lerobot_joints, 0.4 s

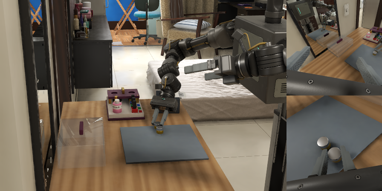R joints 57 48 -87 123 -22 -28 -108, 473 -99 875, 42 67 -62, 85 -53 -1, 29. L joints 19 72 34 126 -70 17 -106, 460 395 1244, 71 -62 -32, -70 -61 -38, 110. Torso joints 744. Base. Camera 801 1455 1577, -16 -93 -34, -99 16 1
{"right_j1.pos": 56.8, "right_j2.pos": 48.4, "right_j3.pos": -87.3, "right_j4.pos": 122.5, "right_j5.pos": -22.1, "right_j6.pos": -28.0, "right_j7.pos": -107.7, "right_grip.pos": 26, "left_j1.pos": 18.7, "left_j2.pos": 72.1, "left_j3.pos": 33.5, "left_j4.pos": 126.1, "left_j5.pos": -70.1, "left_j6.pos": 17.1, "left_j7.pos": -105.7, "left_grip.pos": 100, "t1.pos": 743.6, "forward.pos": 0.0, "left.pos": 0.0, "turn_left.pos": 0.0}

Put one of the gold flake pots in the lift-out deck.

{"right_j1.pos": 67.4, "right_j2.pos": 54.1, "right_j3.pos": -86.1, "right_j4.pos": 128.8, "right_j5.pos": -30.3, "right_j6.pos": -28.0, "right_j7.pos": -93.1, "right_grip.pos": 21, "left_j1.pos": 18.9, "left_j2.pos": 72.4, "left_j3.pos": 33.3, "left_j4.pos": 126.2, "left_j5.pos": -69.9, "left_j6.pos": 17.1, "left_j7.pos": -105.4, "left_grip.pos": 100, "t1.pos": 742.9, "forward.pos": 0.1, "left.pos": 0.0, "turn_left.pos": 0.0}
